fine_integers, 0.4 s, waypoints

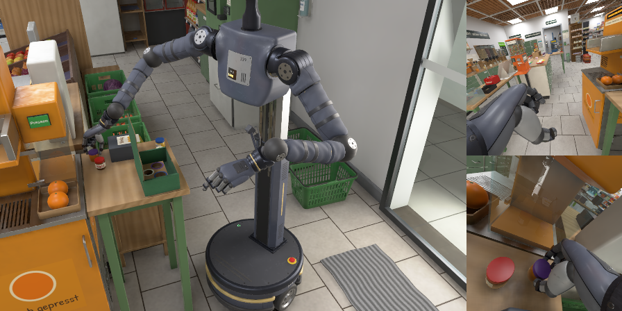R 532 -527 43, 16 4 -99, 78 -62 10, 24, tips 15 20 124, 15 73 125, 7 44 73, -10 40 65, -22 39 59. L 519 282 262, 26 -51 -82, -94 5 -33, 37, tips 15 -11 125, 15 -83 125, 6 -44 75, -10 -40 67, -22 -39 60. Base. Camera 1190 1035 1017, -60 -60 -54, -70 71 -1
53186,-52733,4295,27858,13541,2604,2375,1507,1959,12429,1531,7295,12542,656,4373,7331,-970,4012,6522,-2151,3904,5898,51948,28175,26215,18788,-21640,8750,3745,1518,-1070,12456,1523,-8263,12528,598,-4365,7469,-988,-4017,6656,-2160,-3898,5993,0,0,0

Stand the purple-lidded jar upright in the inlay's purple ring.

52566,-52849,7030,27796,13737,2581,815,1604,3754,12036,1689,5468,12153,658,4378,6810,-963,4005,6002,-2037,4005,5534,51957,28149,26220,18789,-21641,8743,3710,1525,-1032,12460,1538,-8285,12521,600,-4366,7479,-999,-4062,6593,-2104,-3974,5935,-2,0,-4
